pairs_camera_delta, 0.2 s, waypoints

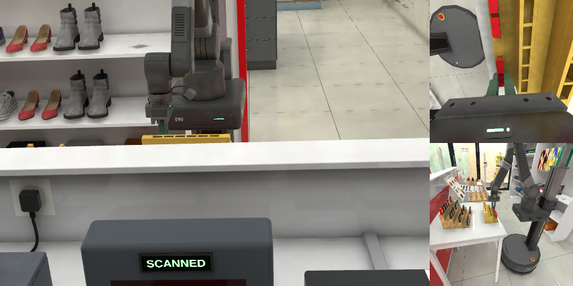R -146 -7 1797, 5 92 39, -8 40 -91, 11. Base. Camera 751, -5 -92 -40

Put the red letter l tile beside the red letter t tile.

position x=+0 y=+0 z=+0 rotation rx=+0.0 ry=+0.0 rz=-0.1 grip=+15 | base forward=+0 left=+0 turn_left=+0.0
